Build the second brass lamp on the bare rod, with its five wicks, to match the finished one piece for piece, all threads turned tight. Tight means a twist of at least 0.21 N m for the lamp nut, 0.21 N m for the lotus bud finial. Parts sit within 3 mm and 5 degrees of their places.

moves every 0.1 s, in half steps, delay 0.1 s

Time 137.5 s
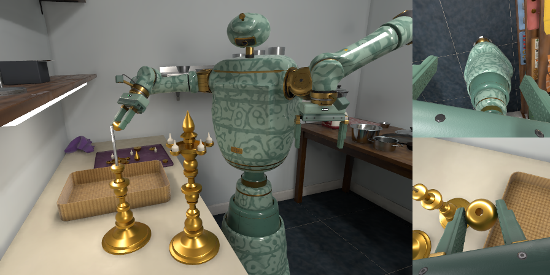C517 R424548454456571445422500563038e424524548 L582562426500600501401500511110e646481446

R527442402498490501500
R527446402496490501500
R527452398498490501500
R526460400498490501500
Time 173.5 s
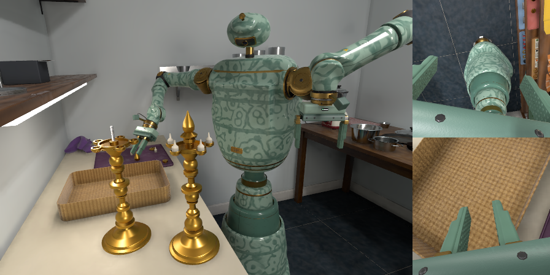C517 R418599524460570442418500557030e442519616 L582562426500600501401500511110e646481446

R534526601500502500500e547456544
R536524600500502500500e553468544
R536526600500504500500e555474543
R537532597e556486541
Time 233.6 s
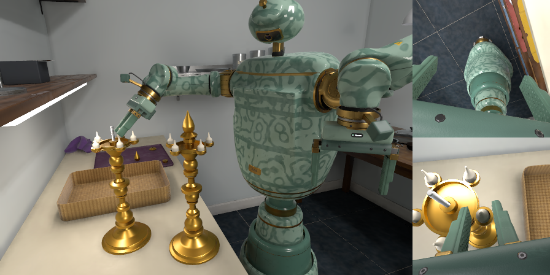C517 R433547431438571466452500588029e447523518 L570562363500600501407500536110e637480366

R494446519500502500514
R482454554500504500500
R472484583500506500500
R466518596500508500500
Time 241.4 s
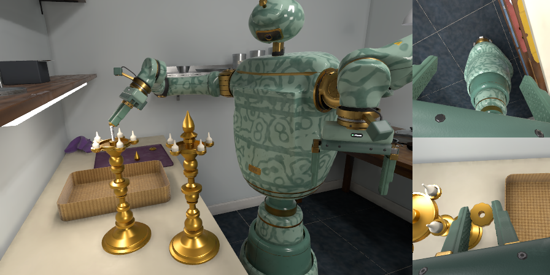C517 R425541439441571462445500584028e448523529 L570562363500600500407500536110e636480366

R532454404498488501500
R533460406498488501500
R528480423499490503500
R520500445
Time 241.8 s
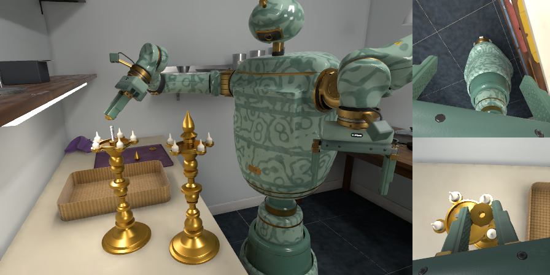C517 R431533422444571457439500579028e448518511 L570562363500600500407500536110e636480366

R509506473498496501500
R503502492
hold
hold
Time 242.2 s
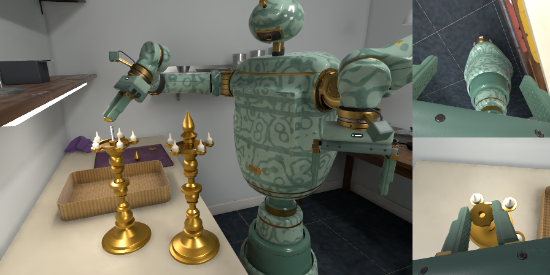C517 R433534417445570455437500578028e448519508 L570562363500600500407500536110e637480366

R501508502
R501516502
R501518502
R501514502
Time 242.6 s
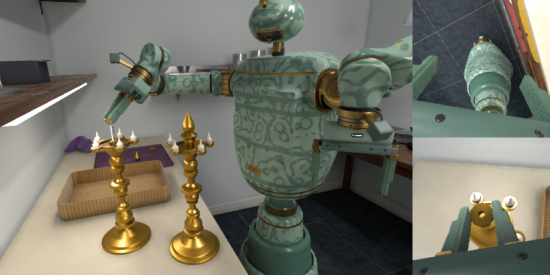C517 R433536417445570455437500578028e448521508 L570562363500600501407500536110e637480366

R501510502
R500508500
R500506500502500499500
hold
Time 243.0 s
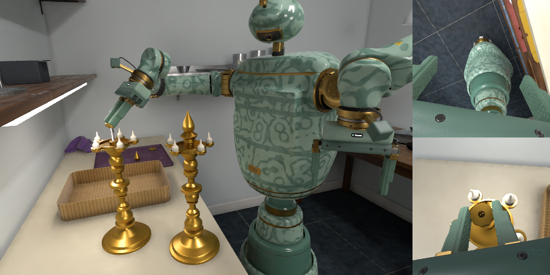C517 R433539417445571456437500578028e448522508 L570562363500600501407500536110e637480366

hold
hold
R501516502
R501532502
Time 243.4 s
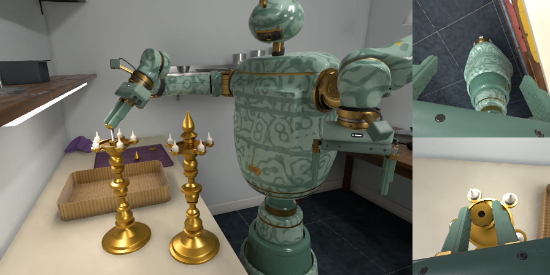C517 R433541417445571456437500578028e448522508 L570562363500600500407500536110e637480366

R500534500
R500524500
R501518502
R501516502
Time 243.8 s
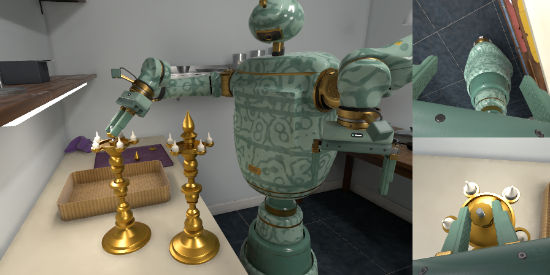C517 R433546417445571456437500578028e448526509 L570562363500600501407500536110e637480366

hold
R500504500
hold
hold
R500500500500500500500
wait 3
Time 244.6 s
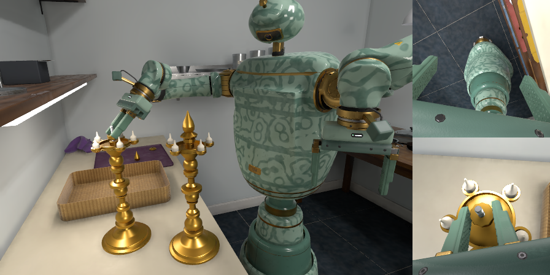C517 R433547417445571456437500578028e448526509 L570562363500600501407500536110e637480366

R500500500500500500514
hold
hold
hold
R501498502501504497500
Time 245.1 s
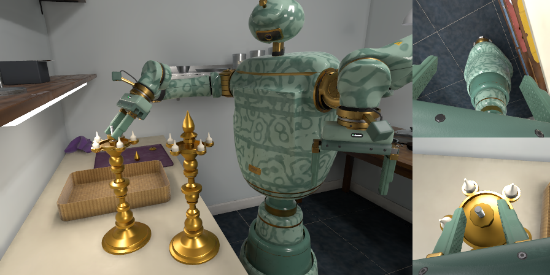C517 R433547417445571456437500578042e448526509 L570562363500600501407500536110e637480366

R500498500505512492500
R498498501510518486500
R500498500513524482500
R501500502514528480500
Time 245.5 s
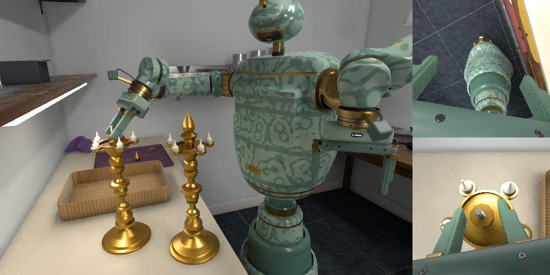C517 R433547417447578467447500585042e448522504 L570562363500600500407500536110e637480366

R501500502513528478500
R501500504510528477500
R503500503510528475500
R503500503510528475500
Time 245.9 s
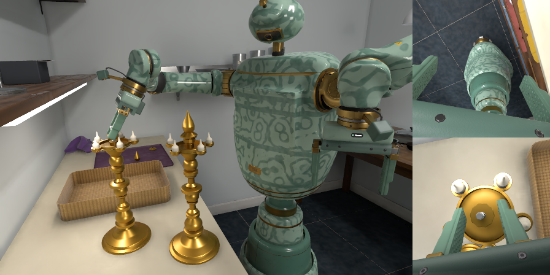C517 R433547417458590486469500595042e450515496 L570562363500600500407500536110e637480366

R503500501508528476500
R501500502506528476500
R503502501505530474500
R503502503503530475500 L500498500
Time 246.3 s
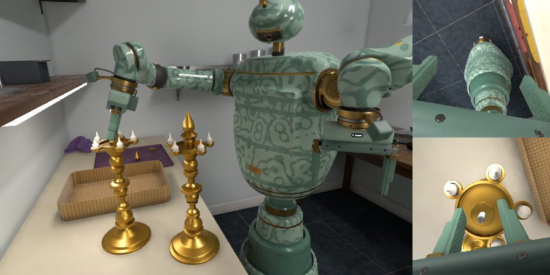C517 R434548417474596498490500599042e453511490 L570562363500600500407500536110e637480366

R503502501502528476500
R503500501501528474500
R503502501499528475500
R503502501497526475500
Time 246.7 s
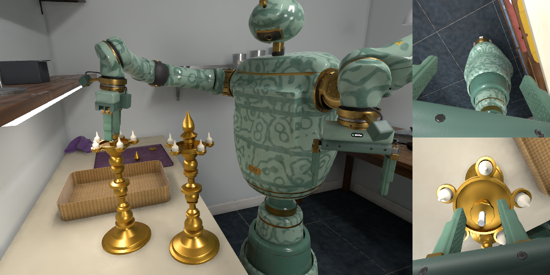C517 R434548418490599501508500600042e455509486 L570562363500600501407500536110e637480366

R503500501497522480500
R503500501497516486500
hold
hold
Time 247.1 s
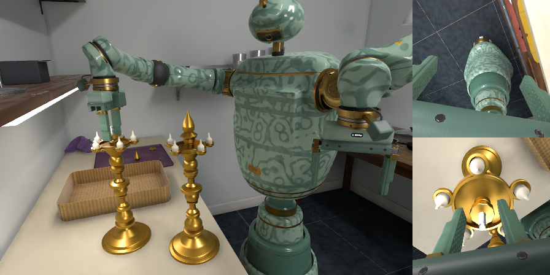C517 R434548418500600500520500598042e455509485 L570562363500600501407500536110e637480366

hold
R501498502500460500500
R501498502500420500500
R501500502500404500500
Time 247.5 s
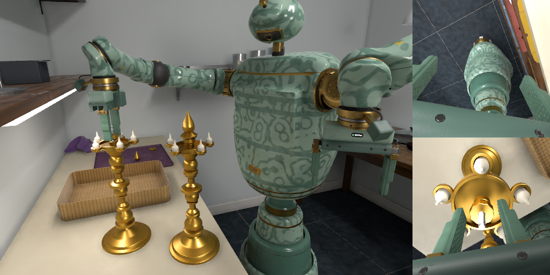C517 R434548418501600500483500599042e455510485 L570562363500600501407500536110e637480366

R500500500500404500500
R503500501501404502500
R503500501501404502500
R503500501500404500500
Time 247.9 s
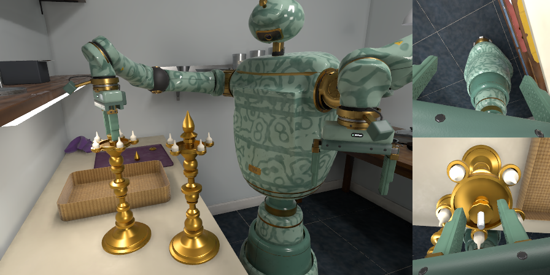C517 R435548418500600500429500570042e455515484 L570562363500600501407500536110e637480366

R501500502500408500500
R501500502500428500500e500506500
R500500500500452500500
R500498500500474500500
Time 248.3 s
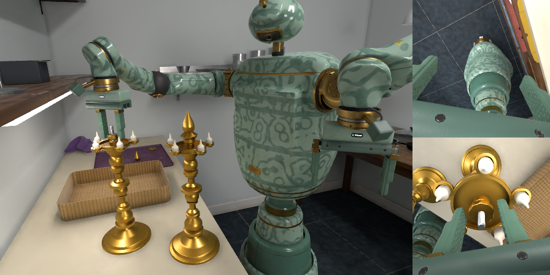C517 R435549418500600501403500523042e455518483 L570562363500600501407500536110e637480366

hold
hold
R501500502500502500460
R501500502500502500460
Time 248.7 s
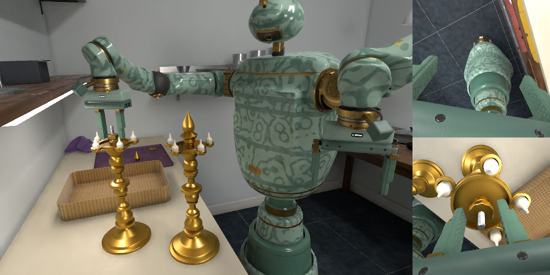C517 R435549418500600501402500520028e455518483 L570562363500600501407500536110e637480366

R501500502498500501469
hold
R503500501500508500500
R503500501500548500500
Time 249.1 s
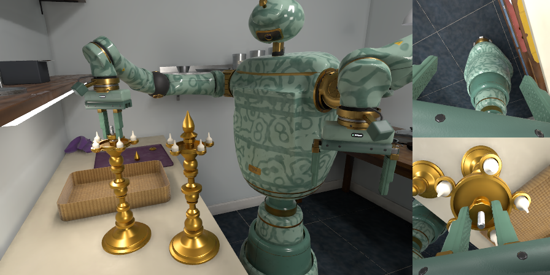C517 R435549418500600500402500522028e455518483 L570562363500600501407500536110e637480366

R503500501500588500500
R503500501501610497500
R503500501499614498500
R503500501500614500500
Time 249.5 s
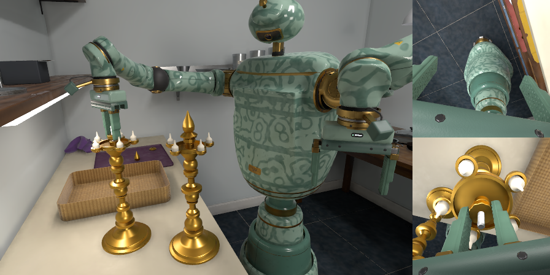C517 R435549418500600500441500581028e455513485 L570562363500600501407500536110e637480366

R501500502500614500500
R501500502499616498500
R501500502502614499500
R501500502502614499500
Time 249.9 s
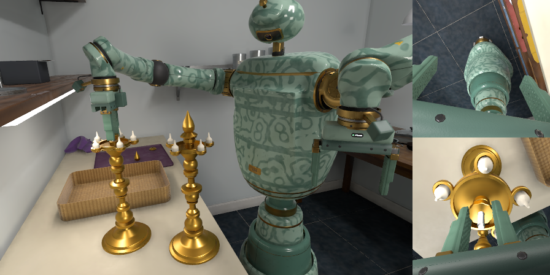C517 R435549418500600500531500595028e455507486 L570562363500600501407500536110e637480366

R503500501500614500500
R503500501500614500500
R501500502502614499500
R503502501502614499500
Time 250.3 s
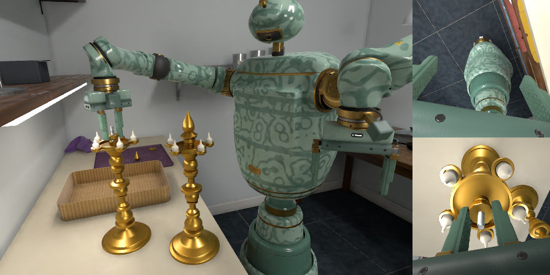C517 R435549418500600500587500550028e456501486 L570562363500600501407500536110e637480366

R503502501500614500500e510470503
R503502501499614498500
R503502503499614498500
R503502503502612499500
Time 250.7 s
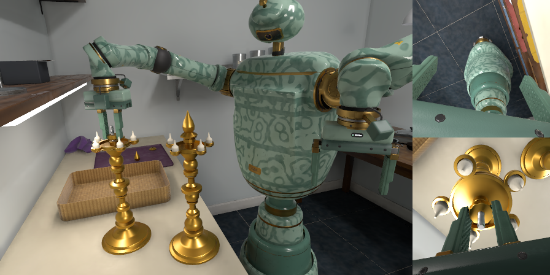C517 R434549418499600499595500469028e458495487 L570562363500600501407500536110e637480366

R503502503501612497500e503494497
R503502503499614498500e497502499
R503502503500614500500e498502501
R503502501500612500500e499502498
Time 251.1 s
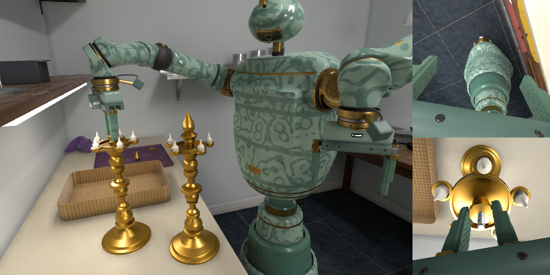C517 R434549418499600500531500405028e459494486 L570562363500600501407500536110e637480366

R503502501499612498500e498504501
R503502501499614498500e500500500
R503502501500614500500e500500500
R503502501500614500500
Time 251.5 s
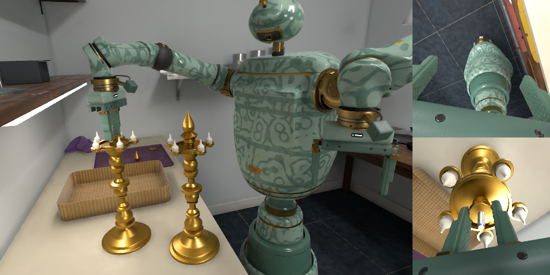C517 R434549418499600500450500414028e459494486 L570562363500600501407500536110e637480366

R503502501500606500500
R503502501500566500500
R503502501500524500500
hold
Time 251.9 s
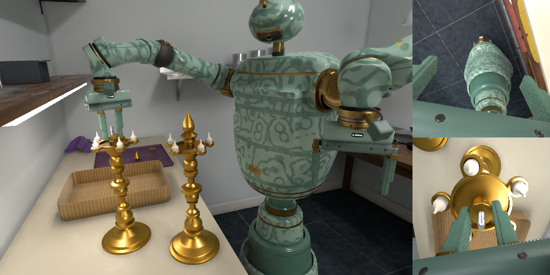C517 R434549418499600500420499441028e460492486 L570562363500600501407500536110e637480366

hold
R501498502500500500500
hold
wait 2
R501498502500498500511
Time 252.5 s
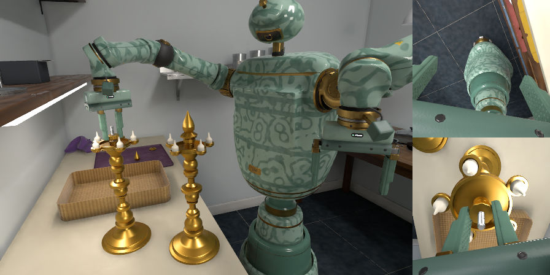C517 R434549418499600500419499441028e460491486 L570562363500600501407500536110e637480366

hold
R501500502500500500500
R502500499
R500500500500498500500
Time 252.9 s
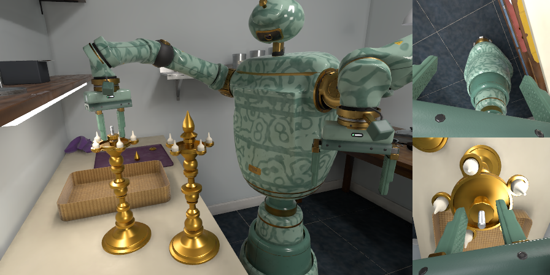C517 R434549418499600500419499441039e460492486 L570562363500600500407500536110e637480366

R502500499500462500500
R503500501500418500500
R503502501499394498500
R500500500500390500500
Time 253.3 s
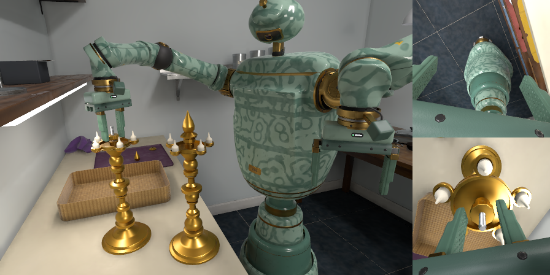C517 R435549418500600500457500410039e458495487 L570562363500600501407500536110e637480366

R500500500500390500500
R500500500500390500500
R501500502500390500500
R501498502500390500500
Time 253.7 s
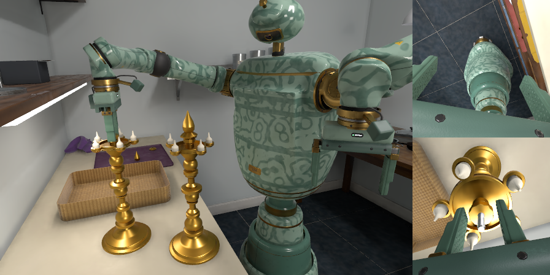C517 R435549418500600500545500411039e456501487 L570562363500600501407500536110e637480366

R501498502500390500500
R500500500500390500500
R502500499500390500500
R502500499500390500500
